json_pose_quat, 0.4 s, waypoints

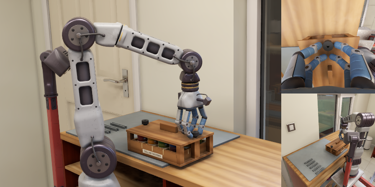R 605 -163 109, 0 0 -100, -100 -9 0, 30, tips 18 -23 147, 18 23 147, -18 10 144, -18 -11 143. Base. Camera -418 -1314 601, 56 80 -22, 81 -59 -5
{"arm": {"position": [0.605, -0.163, 0.109], "rotation": [0.001, -0.738, 0.674, -0.002], "gripper": 0.030, "thumb": [0.018, -0.023, 0.147], "index": [0.018, 0.023, 0.147], "middle": [-0.018, 0.010, 0.144], "ring": [-0.018, -0.011, 0.143]}, "base": [0.000, 0.000, 0.000]}

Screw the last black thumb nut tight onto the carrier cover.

{"arm": {"position": [0.590, -0.171, 0.109], "rotation": [-0.002, -0.958, 0.286, -0.002], "gripper": 0.038, "thumb": [0.018, -0.026, 0.147], "index": [0.018, 0.027, 0.147], "middle": [-0.018, 0.025, 0.147], "ring": [-0.018, -0.026, 0.147]}}
